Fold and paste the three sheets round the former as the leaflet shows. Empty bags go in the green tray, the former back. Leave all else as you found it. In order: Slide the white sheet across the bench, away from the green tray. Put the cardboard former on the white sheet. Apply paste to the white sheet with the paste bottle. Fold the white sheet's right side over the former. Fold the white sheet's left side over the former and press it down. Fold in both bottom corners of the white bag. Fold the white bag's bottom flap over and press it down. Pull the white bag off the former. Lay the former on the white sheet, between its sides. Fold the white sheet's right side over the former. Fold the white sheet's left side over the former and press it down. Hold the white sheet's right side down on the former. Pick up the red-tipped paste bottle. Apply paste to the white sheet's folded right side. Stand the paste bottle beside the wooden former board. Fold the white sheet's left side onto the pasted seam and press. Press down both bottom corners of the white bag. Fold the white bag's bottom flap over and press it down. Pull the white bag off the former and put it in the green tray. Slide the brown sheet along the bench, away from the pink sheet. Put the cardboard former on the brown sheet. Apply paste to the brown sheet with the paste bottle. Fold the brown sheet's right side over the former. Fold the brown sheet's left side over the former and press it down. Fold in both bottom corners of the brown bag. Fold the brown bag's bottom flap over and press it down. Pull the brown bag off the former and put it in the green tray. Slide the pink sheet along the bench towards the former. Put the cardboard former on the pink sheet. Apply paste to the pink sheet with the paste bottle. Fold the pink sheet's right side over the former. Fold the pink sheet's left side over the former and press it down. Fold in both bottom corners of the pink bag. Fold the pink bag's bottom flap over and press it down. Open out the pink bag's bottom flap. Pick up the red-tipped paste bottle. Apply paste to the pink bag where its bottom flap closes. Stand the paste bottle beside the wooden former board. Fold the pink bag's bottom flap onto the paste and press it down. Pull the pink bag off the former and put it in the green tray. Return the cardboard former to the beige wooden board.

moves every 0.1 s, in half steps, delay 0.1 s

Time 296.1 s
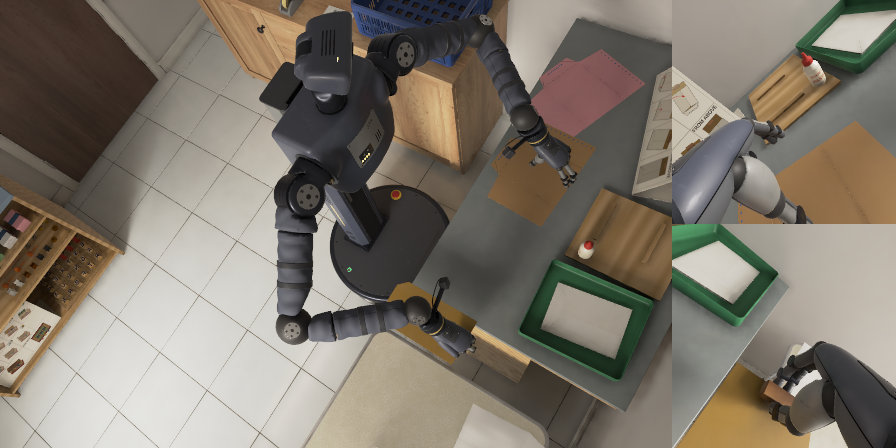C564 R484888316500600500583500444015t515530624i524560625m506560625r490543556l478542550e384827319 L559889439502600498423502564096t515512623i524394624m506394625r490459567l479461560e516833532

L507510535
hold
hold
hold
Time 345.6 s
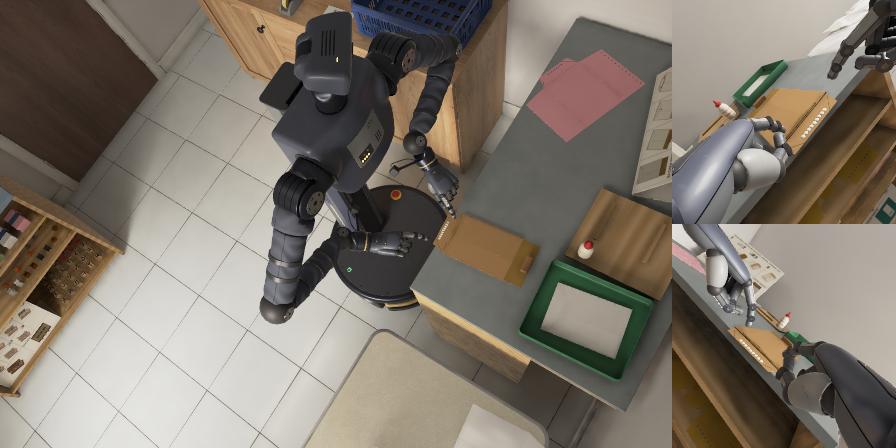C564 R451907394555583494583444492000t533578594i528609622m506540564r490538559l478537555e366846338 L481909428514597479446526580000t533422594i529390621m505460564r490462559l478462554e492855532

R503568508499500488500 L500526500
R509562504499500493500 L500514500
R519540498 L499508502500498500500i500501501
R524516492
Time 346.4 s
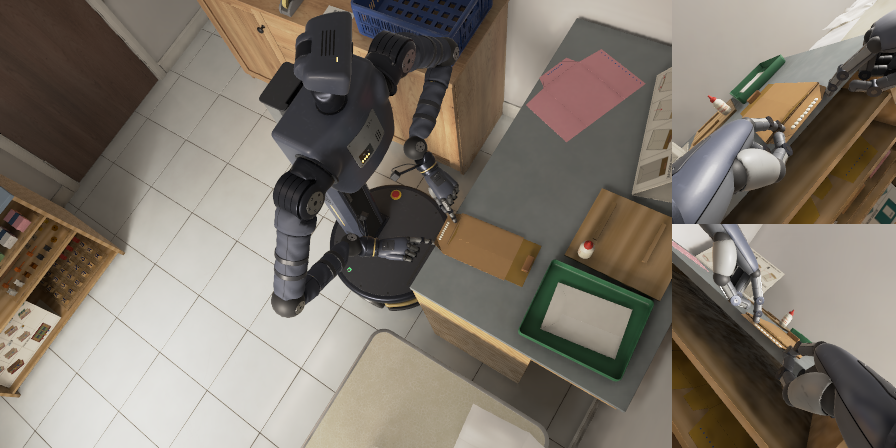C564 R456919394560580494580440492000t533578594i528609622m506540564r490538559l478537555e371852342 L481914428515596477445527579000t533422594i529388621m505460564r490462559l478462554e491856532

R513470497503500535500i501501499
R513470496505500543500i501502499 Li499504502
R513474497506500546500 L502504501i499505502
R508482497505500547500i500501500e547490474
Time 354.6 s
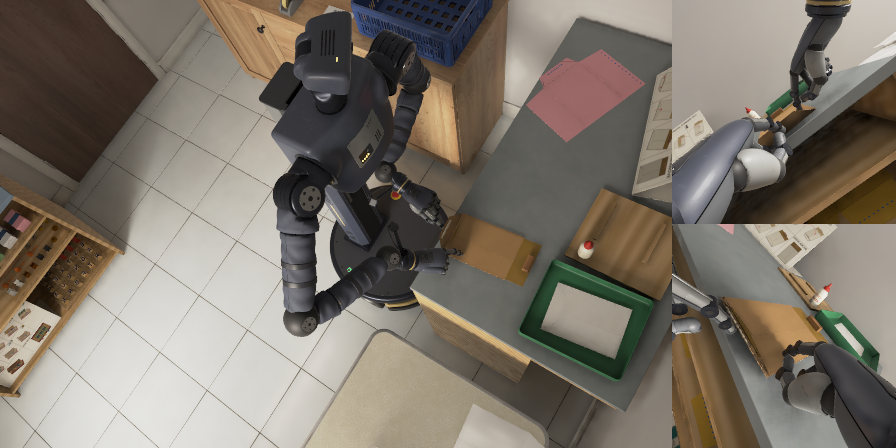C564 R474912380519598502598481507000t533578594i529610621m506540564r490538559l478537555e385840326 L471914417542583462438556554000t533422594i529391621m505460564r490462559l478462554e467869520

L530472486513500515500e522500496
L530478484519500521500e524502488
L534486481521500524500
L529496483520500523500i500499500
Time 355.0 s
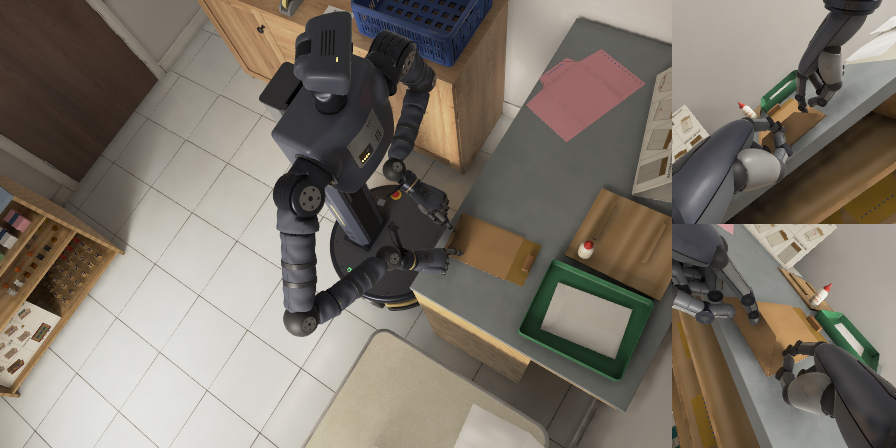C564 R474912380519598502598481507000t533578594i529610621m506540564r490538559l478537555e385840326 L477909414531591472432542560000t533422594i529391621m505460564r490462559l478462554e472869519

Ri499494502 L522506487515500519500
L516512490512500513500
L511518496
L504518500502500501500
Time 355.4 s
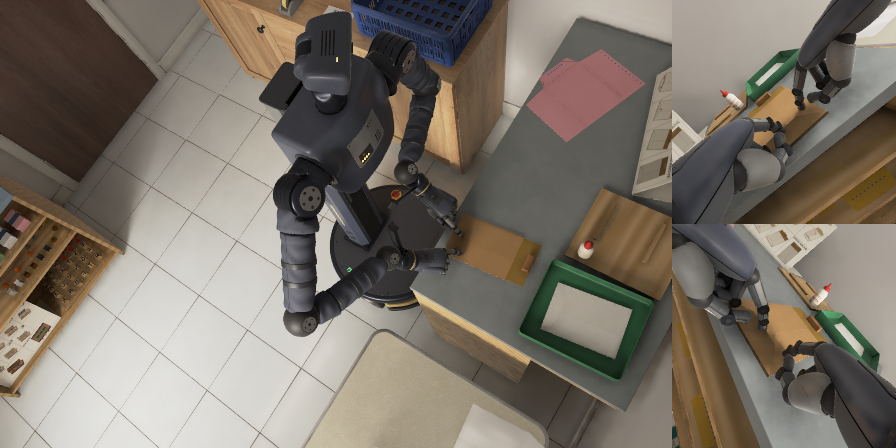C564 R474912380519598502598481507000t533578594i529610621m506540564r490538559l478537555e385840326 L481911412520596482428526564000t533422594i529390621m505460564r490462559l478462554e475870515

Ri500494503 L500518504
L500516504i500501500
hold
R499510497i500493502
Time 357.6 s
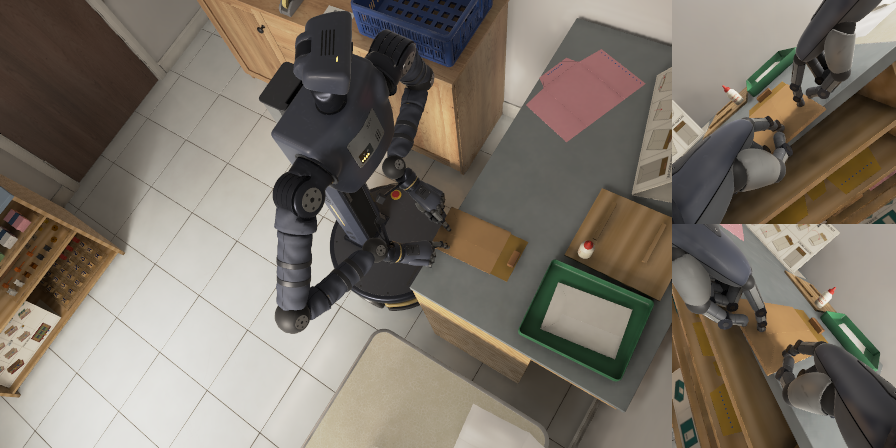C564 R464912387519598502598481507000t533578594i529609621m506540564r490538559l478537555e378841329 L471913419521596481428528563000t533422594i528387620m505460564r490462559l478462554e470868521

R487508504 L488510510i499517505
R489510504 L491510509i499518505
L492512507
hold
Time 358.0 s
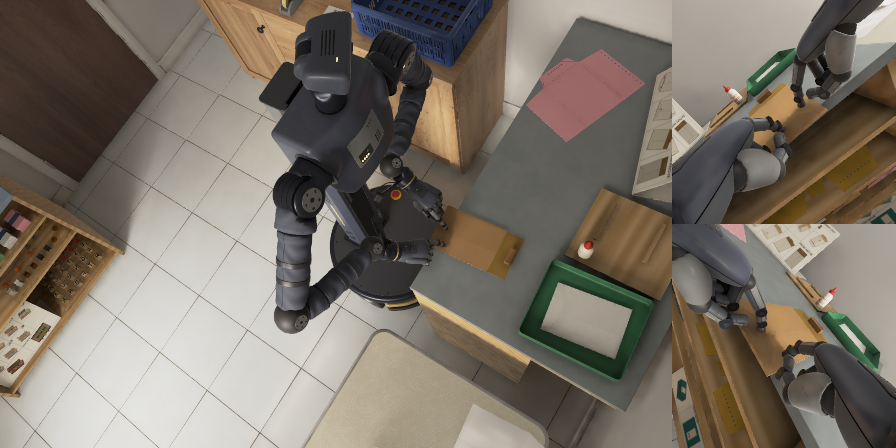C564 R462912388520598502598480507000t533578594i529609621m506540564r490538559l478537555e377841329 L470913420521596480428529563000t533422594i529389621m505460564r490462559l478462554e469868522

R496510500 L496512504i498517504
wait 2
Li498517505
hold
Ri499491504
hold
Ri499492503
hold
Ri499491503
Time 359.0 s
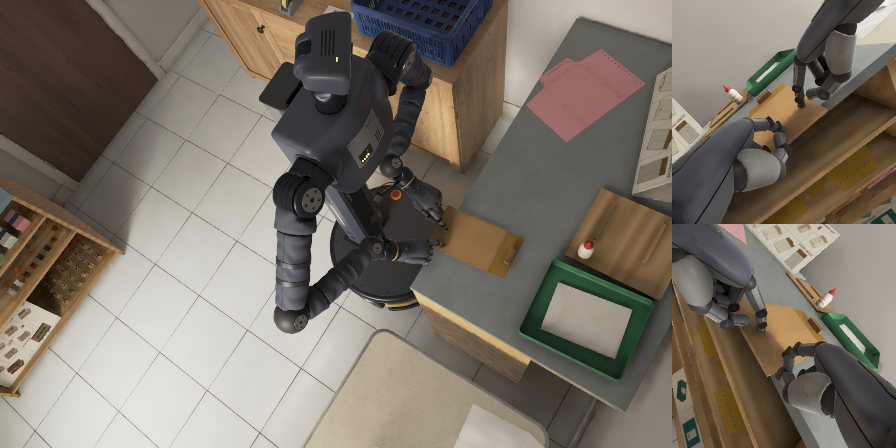C564 R462911388520598502598480507000t533578594i528609622m506540564r490538559l478537555e377841329 L470912420521596480428529563000t533422594i529390621m505460564r490462559l478462554e469868522

R496510498i499493502 Li498517505
hold
Ri500493502
Li498517504
hold
hold
Ri499493502 Li498517504
hold
Ri499494502
hold
hold
hold
hold
hold
hold
hold
Ri500494502
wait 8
L499506502
L504494496
R502504501 L506480492
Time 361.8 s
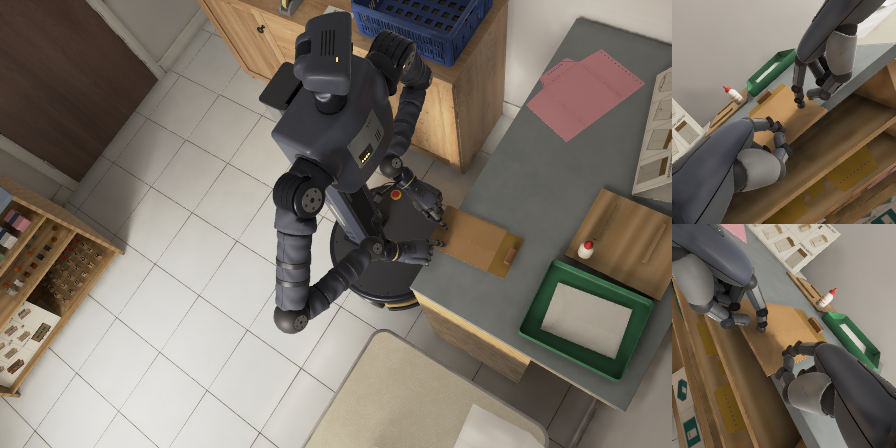C564 R462912388519598502598480507000t533578594i529610621m506540564r490538559l478537555e377841329 L470912419521596480428529563000t533422594i529391622m505460564r490462559l478462554e469868521

R512494504i499494501 L502466496i499512503
R514482503i499495501 L496462503496502498500i499507502
R508468502 L489468508487508489500i502488498e510488521
R516460499499506502500i500503499 L483472512480512481500i502484496e513482531
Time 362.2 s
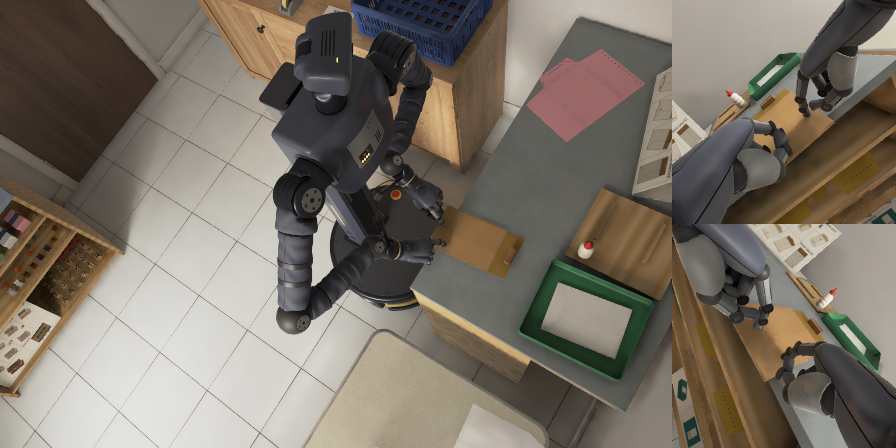C564 R464910388518598502598482507000t533578594i528604623m506540564r490538559l478537555e379841328 L471906419521596481428528564000t533422594i527407626m505460564r490462559l478462554e469868521

R535462493499520502500i501505499 L479468516474514476500i502485496e512478538
R555464488499532502500i501505499 L476466517471516474500
R572460485500538500500 L478468518469518473500i500498499
R580460484500540500500e573538523 L479470516471516477500
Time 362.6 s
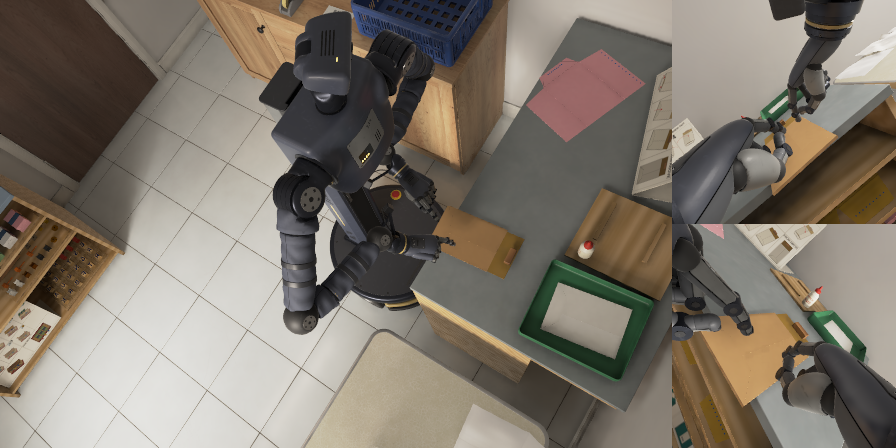C564 R471901386517599499598483494000t533578594i529609622m506540564r490538559l478537555e385843329 L467898421533586461442551563000t533422594i529391622m505460564r490462559l478462554e472864529

R581462485499538502500e583534526 L480474512475514479500
R585470487501530503500e587528528 L487482509483510485500
R588482490502520505500 L496494504492506494500
R591490492501514507500
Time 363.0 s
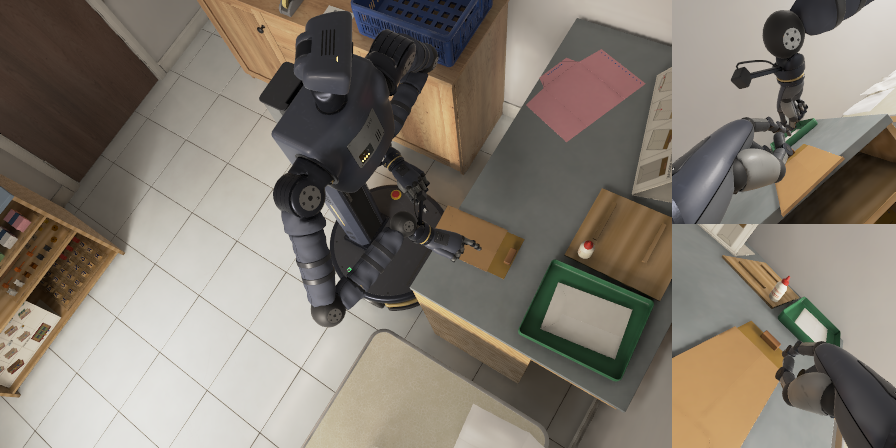C564 R489893383515599495593484467000t533578594i529610621m506540564r490538559l478537555e402850334 L463892423541572443458570558000t533422594i529391622m505460564r490462559l478462554e475860533

R593494493501512507500 L500500500500500500500
R590494494504512506500e582498528
R590492494504512506500e580492527
R586494494502510505500e574490530
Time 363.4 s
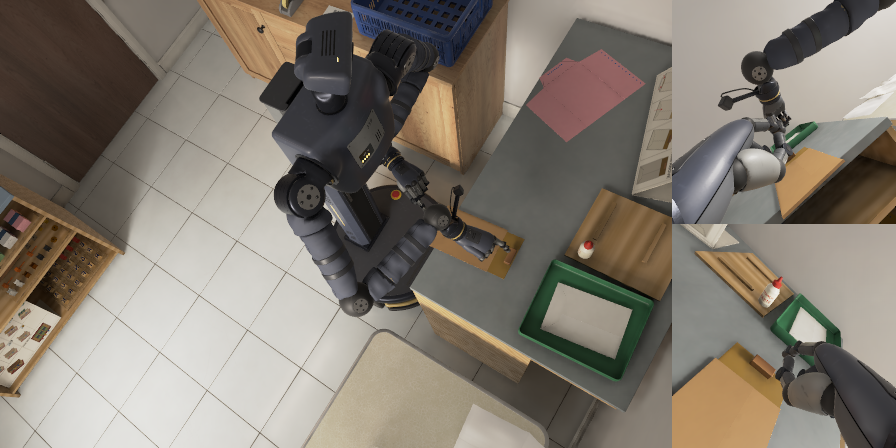C564 R509892382509600496590490457000t533578594i529610621m506540564r490538559l478537555e421852341 L463891423541571442459571558000t533422594i529391622m505460564r490462559l478462554e475860534

R575494493502510505500
R552496495
R523498498
R503500499501500498500
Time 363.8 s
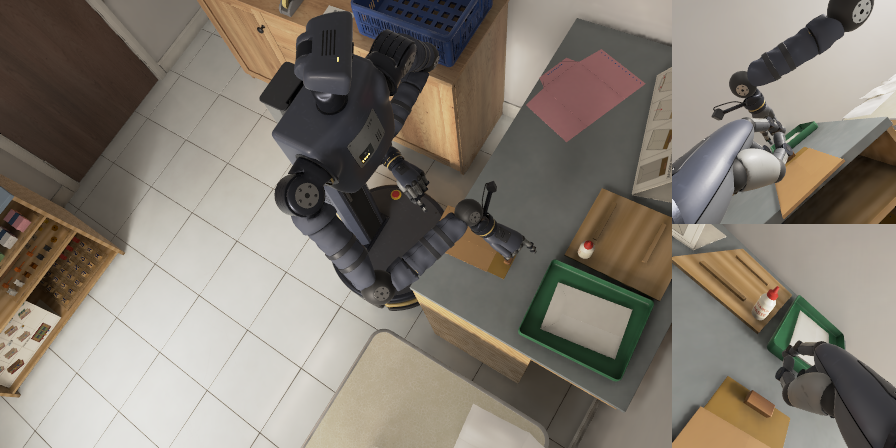C564 R525890380504600497587495451000t533578594i529610621m506540564r490538559l478537555e435850347 L463891423541571442459571557000t533422594i529391622m505460564r490462559l478462554e475860533

hold
hold
hold
hold
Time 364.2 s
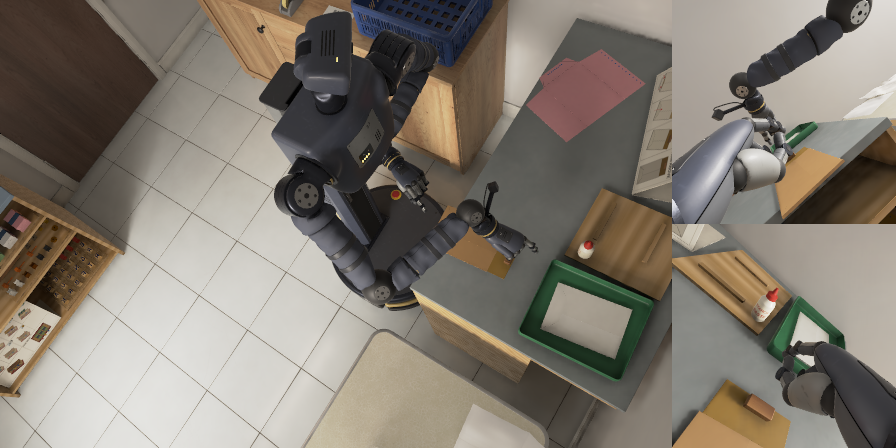C564 R526890380505600498587495451000t533578594i529610621m506540564r490538559l478537555e435850347 L463891423541571442459571558000t533422594i529391622m505460564r490462559l478462554e475860533

R499500502t500494508i499500501m500499504
Rt497473523i497499501m500499521r500500501
Rt490436531i496497502m500526552r500500502l500501501
Rt487426522i496496502m500559555r500501505l501501501
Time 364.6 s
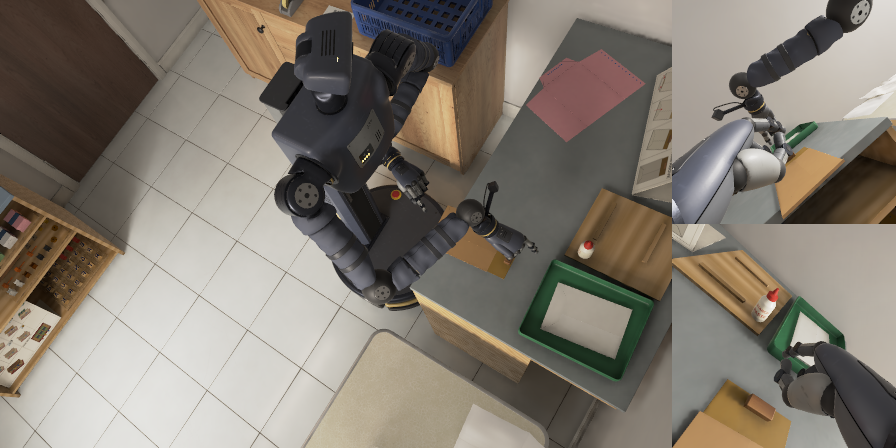C564 R526890380505600498587495451000t533570604i528610622m506538571r490538559l478537555e435850347 L463891423541571442459571557000t533422594i529391622m505460564r490462559l478462554e475860533

Rt486441507m501558536l501501504
Rt490466497m501539509
Rt494484496m501519499
Rm500510499r500501501l500501501
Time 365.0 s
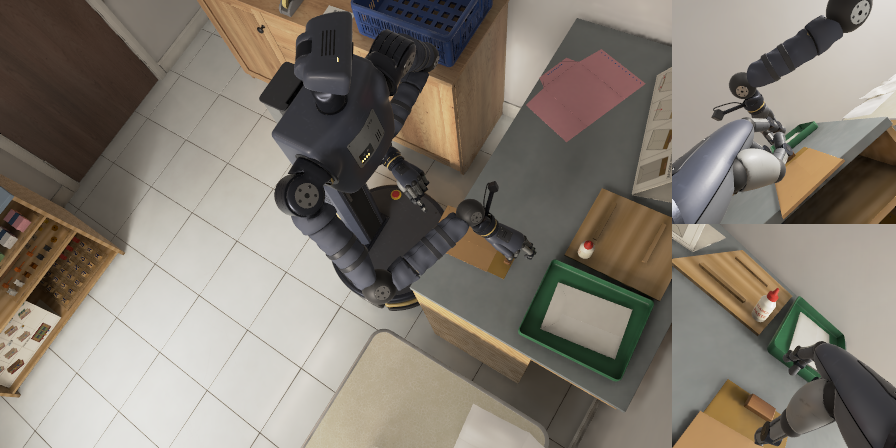C564 R526890381505600498587495451094t516493625i524606624m506598626r490539564l479538559e435850347 L463891423541571442459571558000t533422594i529391622m505460564r490462559l478462554e475860534

Rm500506500r500501501
Rr500501501
Rr500501501 Lt500505507i499500500m500501503
Rr500501501 Lt497525523i498501502m500502519r500500501
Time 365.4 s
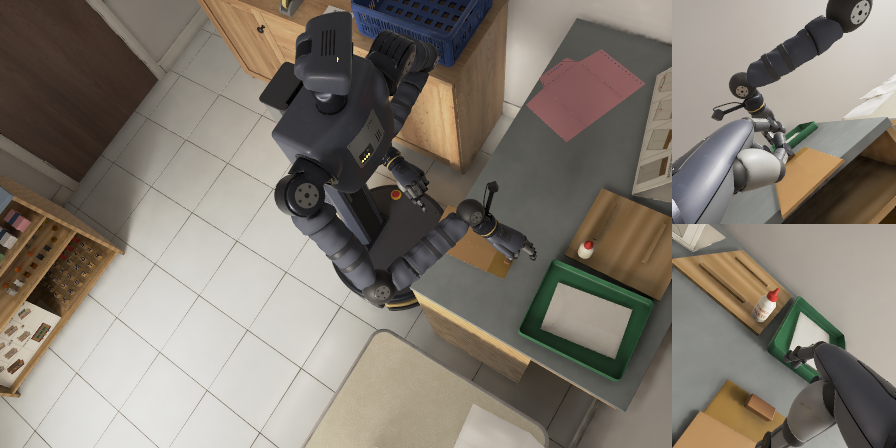C564 R526890381505600498587495451096t515488623i524606624m506606625r490540565l479539559e435850347 L463891423541571442459571558000t533423594i529391622m505460564r490462559l478462554e475860534

Lt491553531i496503502m500477550r500500502l500500501
Lt487576522i496504502m500445556r500499505l501499503
Lt486562508m501435538
Lt490540498m501454512l500499504
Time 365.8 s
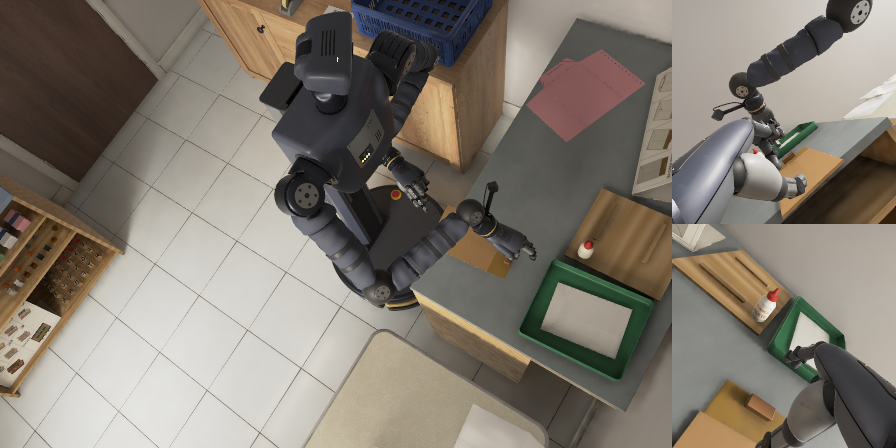C564 R526890381505600498587495451096t515488623i524606624m506606625r490540566l479539559e435850347 L463891423541571442459571558057t523484627i524397625m505427622r490462562l479462556e475860533

Lt494518496m501479500l500499503
Lr500499501l500500501
Lr500499501l501500501
Lr500499501
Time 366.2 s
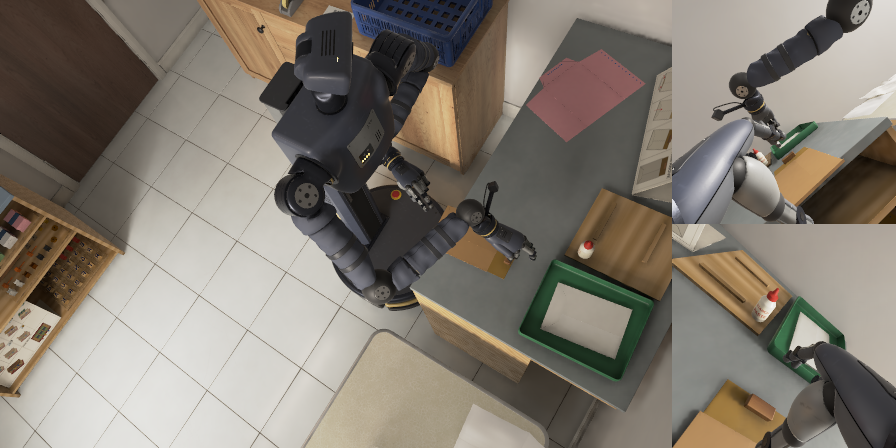C564 R526890381505600498587495451096t515488623i524606624m506606625r490540566l479539559e435850347 L463891423541571442459571558096t515511623i524398625m506394625r490461564l478461559e475860533

Lr500499501
hold
R499506497500502500500t500512501i500489501m500492500 L503510499496500496500t500487502i500506500m500507500
R496518494500504500500t500517501i500484501m500488500 L507528499485500490500t500483502i500510500m500512500
R496524496500504500500t500515501i500486501m500488500 L513546496477502484500t500484501i500510500m500512500
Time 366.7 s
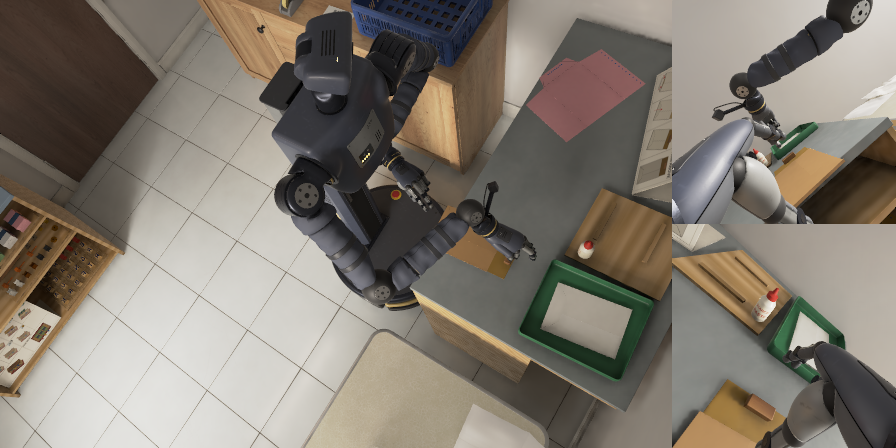C564 R526891380505600498587495450091t515495624i524599625m506602625r490540566l479539559e434851348 L463893423542568440460573555091t515506624i524401626m506398625r490460566l479461560e476861532

R496522496500504500500t500513500i500488500m500488500 L522560491475504483500t500489500i500509499m500512500
R497514496t500514500i500488500m500488500 L529564488479504485500t500489500i500511500m500512500
R499506497500502500500t500507500i500489500m500488500 L530556484487502491500t500486500i500511500m500512500
Rt500505500i500495500m500488500 L525542486495500497500t500487500i500512500m500512500
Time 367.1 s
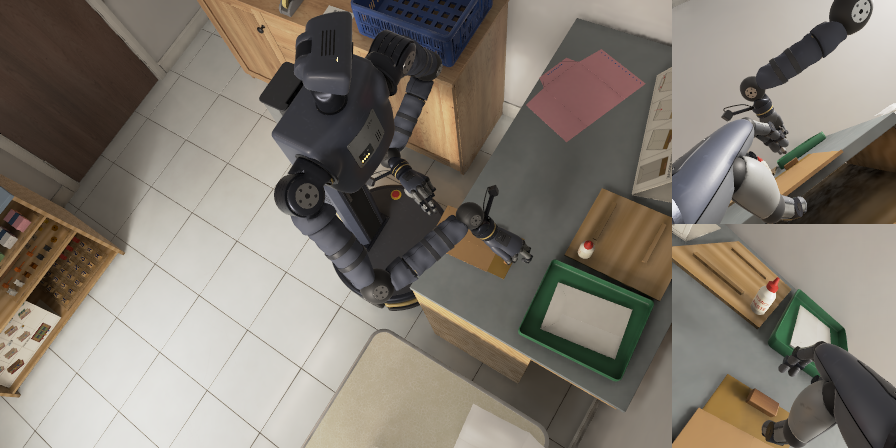C564 R525895379505600498585495448061t515510624i524584626m506588625r490540566l479539559e433852348 L468904421548552429471585543064t515491625i524413625m506412625r490460566l479461560e477864526

Rt500503500i500496500m500495500 L513524491t500490500i500512500m500512500
Rm500496500 L504510497t500502500i500501500m500502500
Rt501500500 Lt501495499i500503499m500503499r500500499l500499499
Rt501506499i500496499m500495499r500500499l500500499 L503500499t500497500i500504500m500505500r500500501l500499500
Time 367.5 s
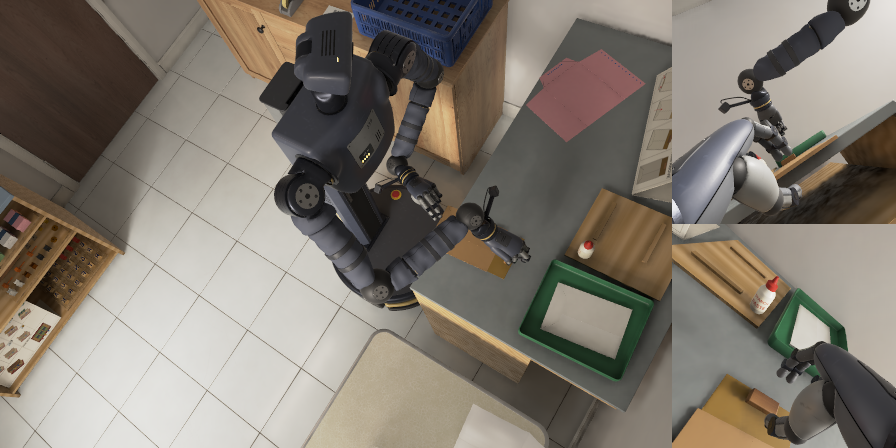C564 R525895379505600498585495448046t515516624i524577626m506578625r490540566l479539559e433852348 L471910419548550428472587541041t515480625i524425626m506424625r490460566l479461560e478866522

Rt500502500i500499500m500499500r500500501l501500500 L509500496t501493499i500506500m500505500r500500499l500500499
R500502500t500501500i500501500 L515500492t500499500i500501500m500501500r500500501l500500501
R500508500r500500501l500500501 L523500485t500497500i500501500m500501500l501500500
R500518500t500499500 L529500483t500502500m500502500
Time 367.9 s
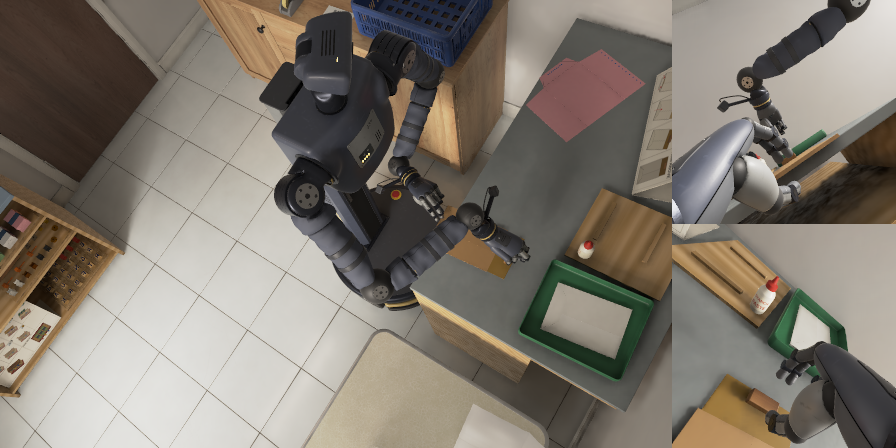C564 R525896379505600498585495448042t515519624i524575625m506576625r490540566l479539559e433852348 L473910418548550428472587541031t515475624i524430625m506428625r490460565l479461559e479866522

R500528500 L526500484
R499534502 L520500488t500496500i500505500m500505500
R499534502e498504504 L510498494t500496500i500505500m500505500
R498530499t500507500i500493500m500492500 Li500505500m500505500
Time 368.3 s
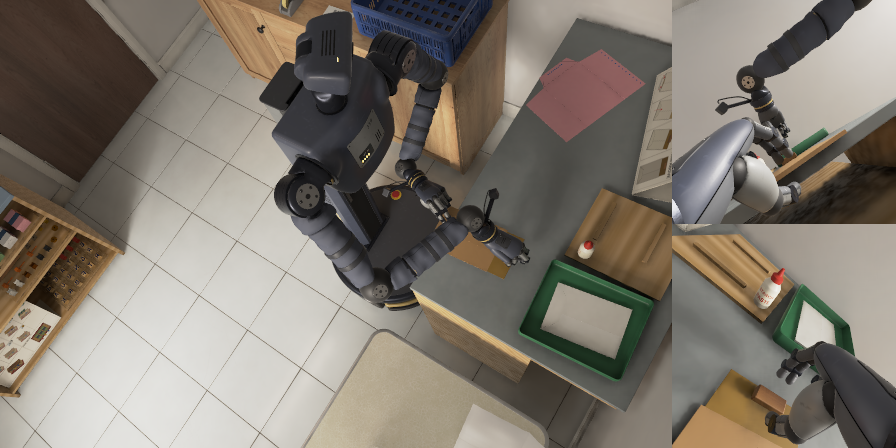C564 R525901379504600498585495448044t515518624i524576625m506576625r490540566l478539560e433854350 L479910414548550428472587541029t515475624i524431625m506431625r490460566l479461559e481866520

R499522497t500512500i500488500m500488500 Lt500496500i500505500m500505500
R500514500i500488500m500488500 Li500505500m500505500
Rt500510500i500488500m500488500 Lt500497500i500505500m500505500
Rt500509500i500495500m500495500 Lt499497500i500505500m500505500
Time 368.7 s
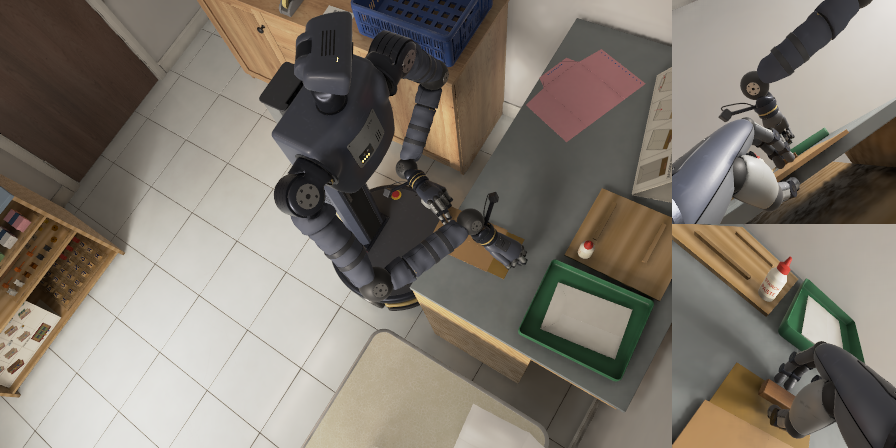C564 R525906379505600498585495448024t515527624i524566625m506566625r490540566l478539560e432854350 L479910414548550428472587541017t516470624i524438626m506438625r490460566l479461559e481866520

Rt500503501i500494500m500499500 Lt499496500i500505500m500505500
Rt500504498i499497499m500497498r500500499l501500499 Lt500496500i500506500m500505500
Rt501511496i498494498m500493497r500500497l501500497 Lt500496500i500501499m500500499
Rt502517493i498491496m500490495 Lt500498500i499503499m500502499
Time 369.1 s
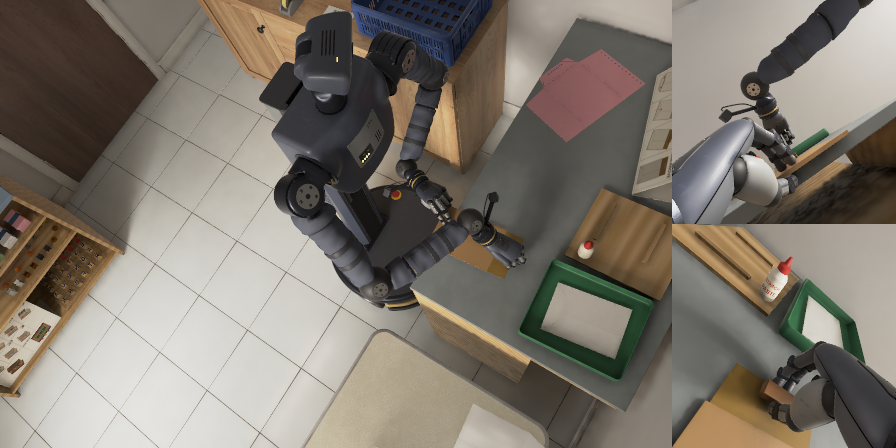C564 R525906379505600498585495448017t515530625i524562626m506562626r490540566l479539560e432854351 L479909414548550428472587541009t515466624i524442626m506442626r490460566l479461559e481866520

Rr500500497l501500497 Lt501491497i499506498m500506497r500500498l500500499
Rt502518494i499490497m499490496r500500497l501500497 Lt502485494i498510497m499510496r500500497l500500497
Rr500500497 Lt502483493i498511496m499511495
Rr500500497l500500498 Lr500500497l501500497
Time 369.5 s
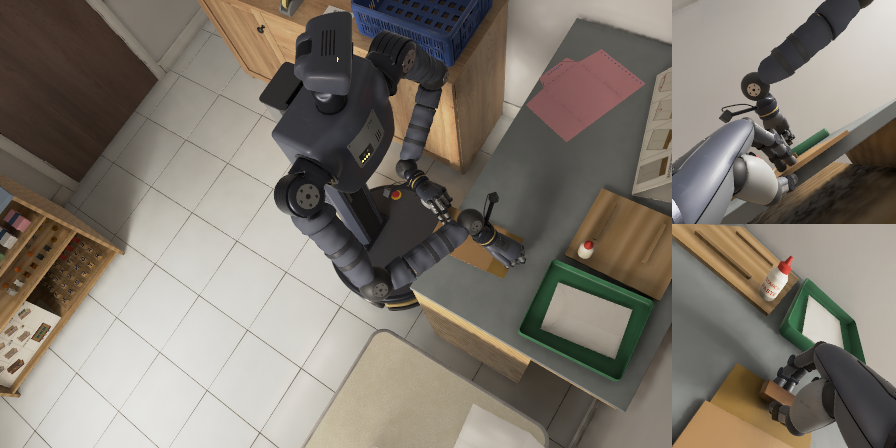C564 R525906379505600498585495448015t515531624i524560625m506561625r490540562l479539555e432854351 L479909414548550428472587541006t515464624i524444626m506442625r490460564l479461558e481866520

Rt502519494r500500497l500500498 Lr500500497
Ll500500498
Rr500501497l500501498 Lr500500497l500500498
hold
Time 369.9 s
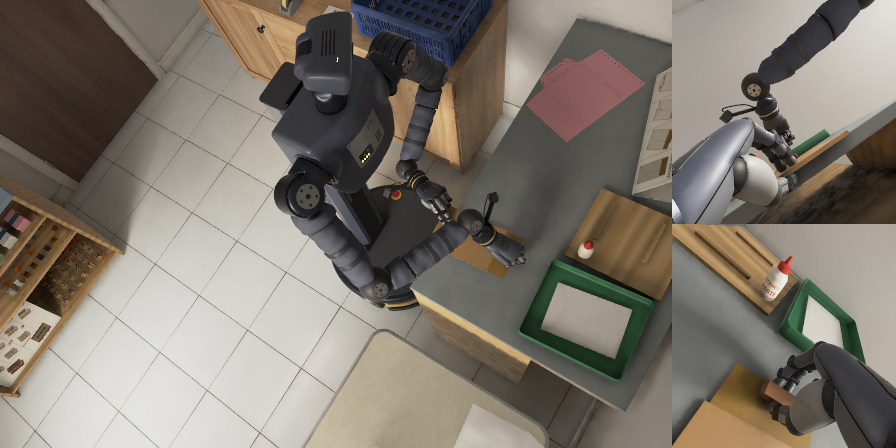C564 R525906379505600498585495448015t515530624i524560625m506560625r491540559l479539553e432854351 L479909414548549428472587541006t515464623i524444625m506442625r490460561l479460555e481866520

Lr500499497l500499498
hold
Rr499501499l500501499
Lt501484495r499499498l500499498
hold
Rr500502499l500501500
L499502502r500498499
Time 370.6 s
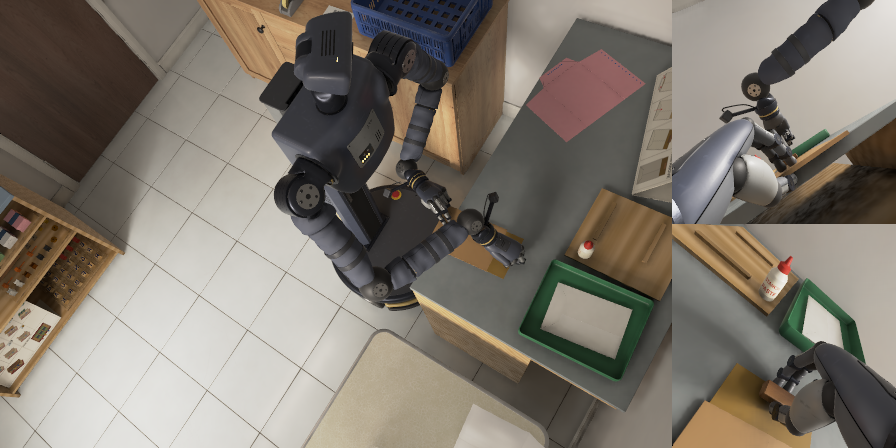C564 R525906379505600498585495448015t515530624i524560625m506560625r490542556l478541551e432854351 L479909414548549428472587540006t515464624i524444625m506442625r490459556l478459551e481866520

R502500501 L497502505
R505500503 L495502511
R508498502 L491500513
R510498503 L488500519502502501500
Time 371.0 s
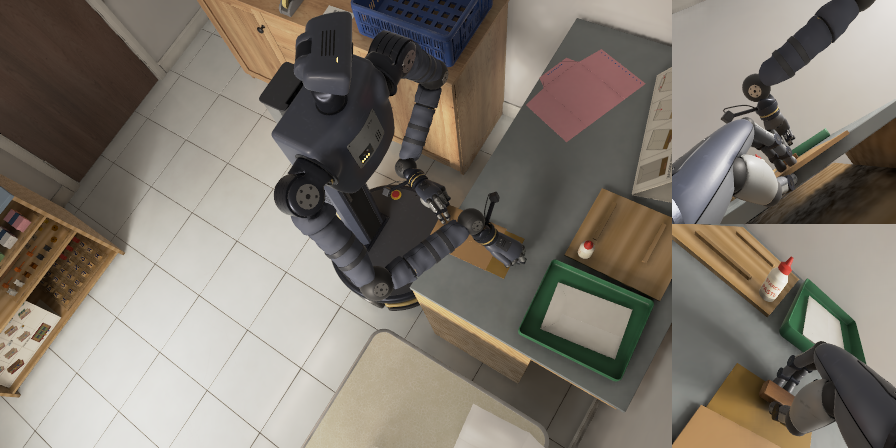C564 R526906380505600498585495448015t515530624i524560625m506560625r490543556l478542551e433854351 L478909416548549428472587541006t515464624i524444625m506442625r490457556l478459551e481866521

R513498504 L485502526
R517498506500502500500 L481502533
R521500508 L478500540502502501500
R522500509500502500500 L474500543
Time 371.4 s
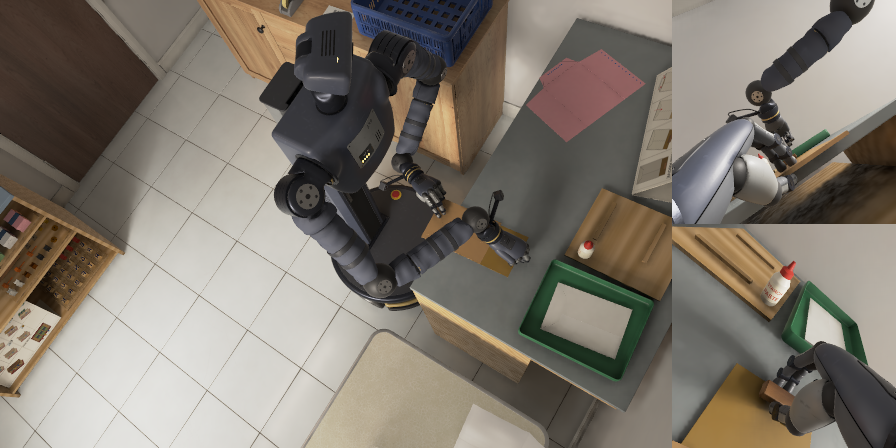C564 R529906381504600498585495447015t515530624i524560625m506560625r490543556l478542551e435854353 L475909422548549427472587541006t515464624i524444626m506442625r490457556l478459551e480864524

R523498507 L476502544502502501500
R523498507500502500500 L476502544
R523500507 L476500544502502501500
R522500509 L475500546
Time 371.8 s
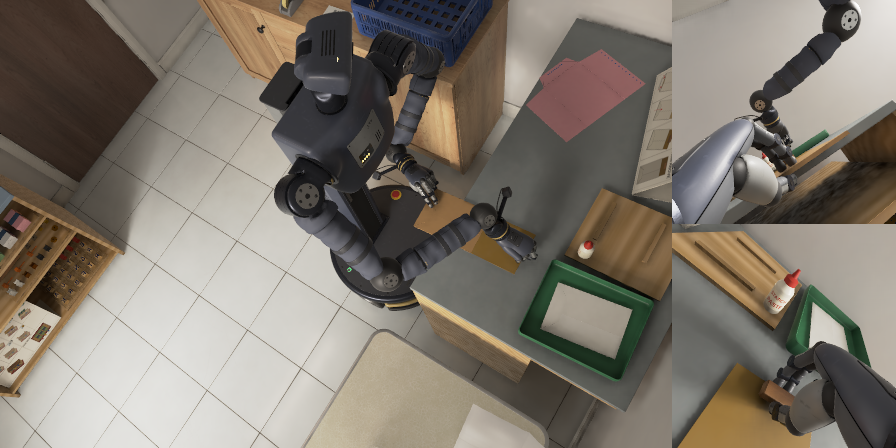C564 R534906382504600498584495446015t515530624i524560625m506560625r490543556l478542551e440853356 L469909432547549426473587541006t515464624i524444626m506442625r490457556l478459551e479862529

R523500507500502500500 L475502546502502501500
R523498507 L475502546
R523498507498502499500 L475502546502502501500
R522500509 L478502545502502501500
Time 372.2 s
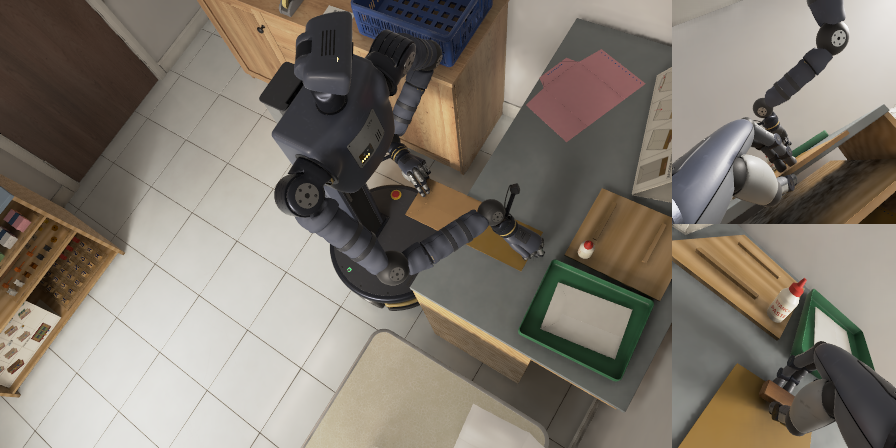C564 R540906384504600497583495445015t515530624i524560625m506560625r490543556l478542551e445852361 L463909443545549426474587541006t515464624i524444625m506443625r490457556l478459551e477858535

R521500506500502500500 L478502545
R520500505 L478500543502502501500
R517500506 L482500536
R512498504 L488502523
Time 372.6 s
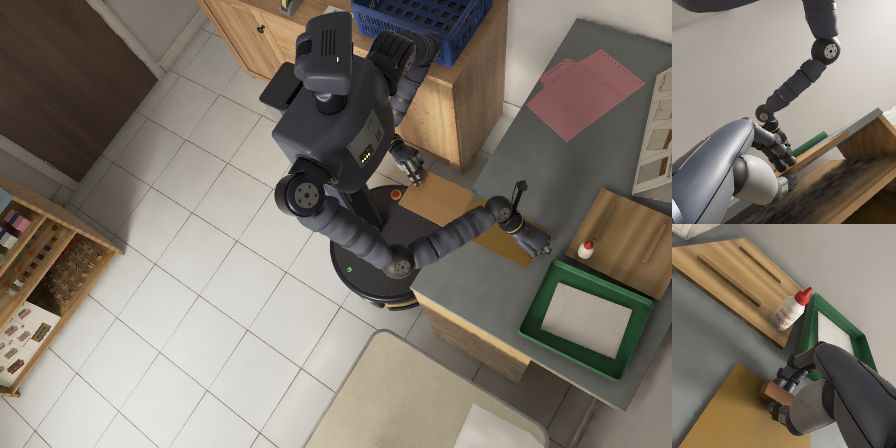C564 R544906386504600497583495444015t515530624i524560625m506560625r490543556l478542551e448851364 L459909451544549425474587542006t515464624i524444625m506443625r490457556l478459551e477856538

R506498501 L495502511
Rm500492497
hold
hold
R500482500501502503500
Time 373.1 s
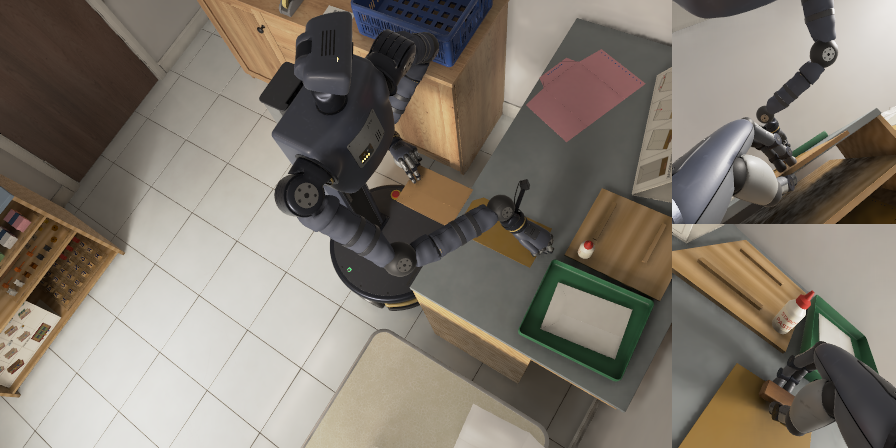C564 R545906386504600497583495444015t515530624i524560625m507560625r490543556l478542551e450850366 L458909453544549425474587542006t515464624i524444625m506443625r490457556l478459551e476856539

R500462496503502504500e507484486
R496450489504500504500e505480473 L502500496
R488450476504500506500 L505498494
R472460457 L513496491
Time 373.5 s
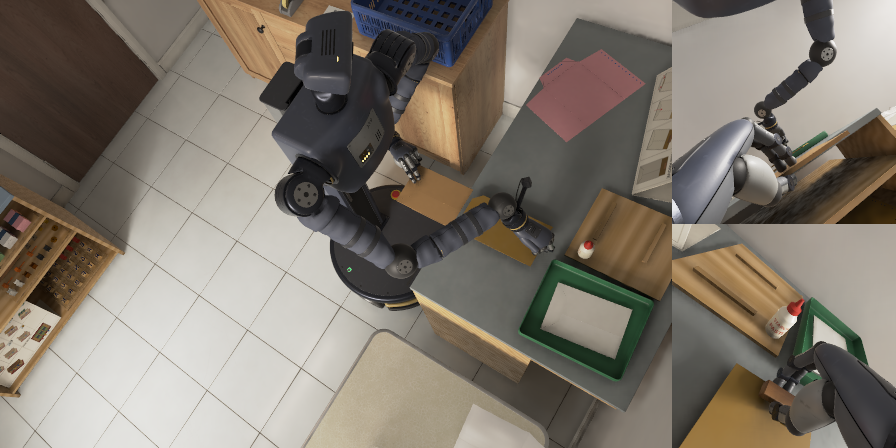C564 R545899385502600499582497443015t515530624i524560625m507560625r490543556l478542551e450848363 L458909453544549425474587542006t515464624i524444625m506443625r490457556l478459551e476856539

R461470440 L519494489
R451480428 L521490484
R446486424502498501500 L521488484
R443488422e438492436 L521482486
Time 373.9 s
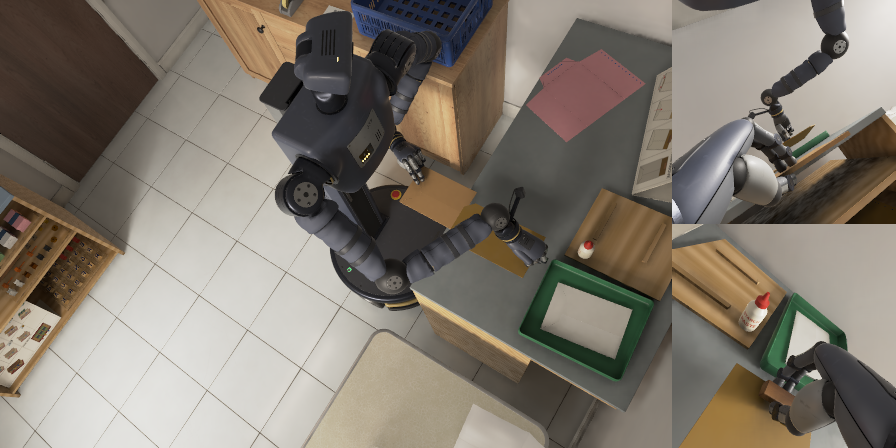C564 R535892371501600500583499443015t515530624i524560625m507560625r490543556l478542551e439847348 L462908450544549425474587542005t514464624i524444625m506443625r490457556l478459551e479854540

R442488424e437488439 L517472488500500500500
R440490427e435488447 L514464489498500499500
R437494430e430488452 L516458490497500496500
R435494429e427486454 L516452490496500496500
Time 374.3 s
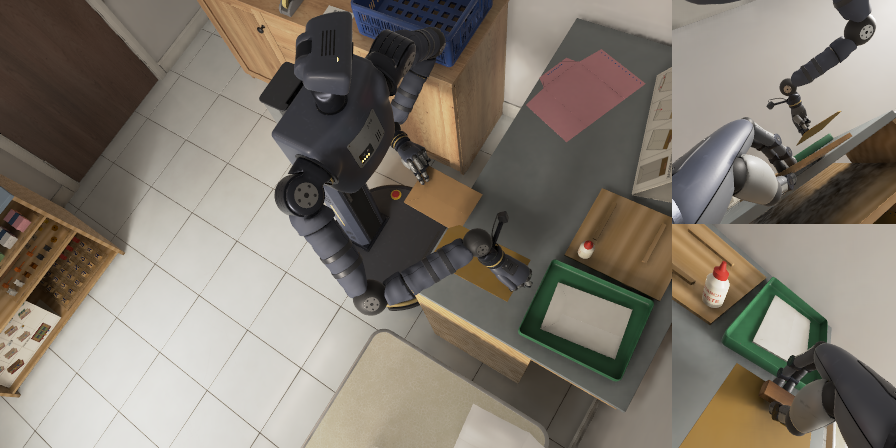C564 R524890356501600500583499444015t515530624i524560625m507560625r490543556l478542551e428846338 L465902448545549425475587541003t514463624i524445625m506444625r490457556l478459551e482852541

R432496430e425484458 L514448489495500497500
R431498432e423478461 L517444488495500497500i498510496
R431498432 L518444487493500496500
R431498432 L517450488493500496500
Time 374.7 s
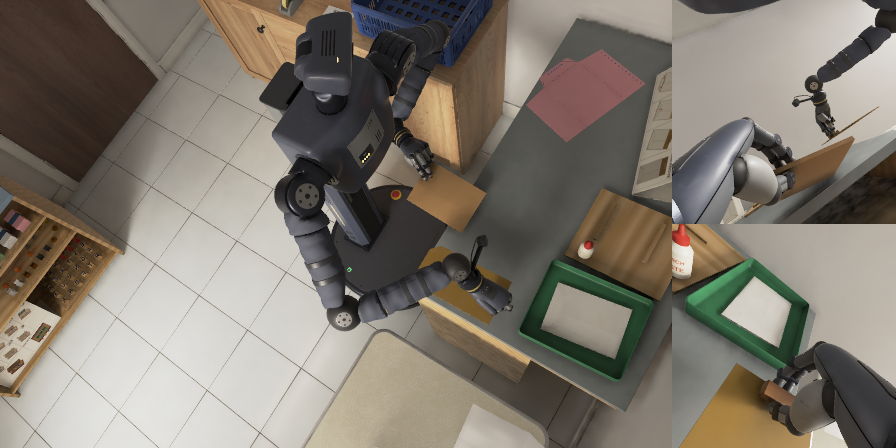C564 R509889340501600500583500444015t515530624i524560625m507560625r490543556l478542551e411842328 L469891446546545423477589539001t514461623i524445625m506444625r490457556l478459551e486848544

R433496433 L513460491493500496500
R433496433 L506476496
R434498436
R445498445 L500500500
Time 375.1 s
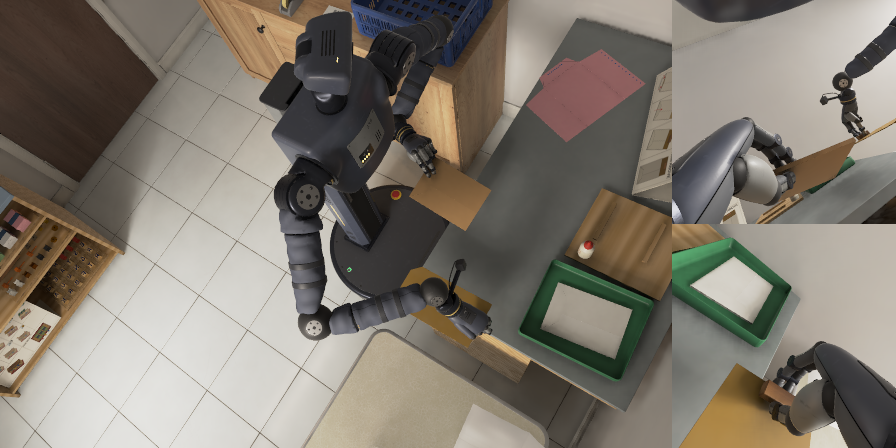C564 R492888323501600500583500444015t515530624i524560625m507560625r490543556l478542551e390833322 L472882444547541421479591535001t514461623i524445625m506444625r490457556l478459551e488845545

R457498456
R476498477501502503500
hold
R501498498
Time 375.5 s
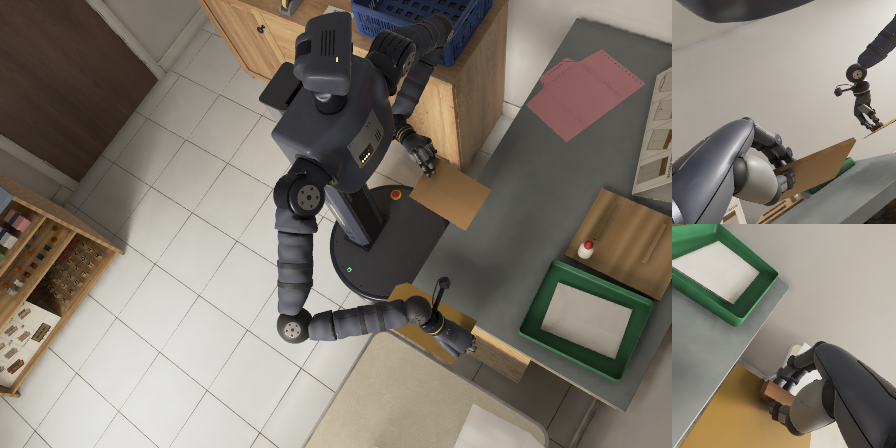C564 R484888316500600500583500444015t515530624i524560625m507560625r490543556l478542551e384829320 L472882444547541421479591535001t514461623i524445625m506444625r490457556l478459551e488845545

hold
hold
hold
hold
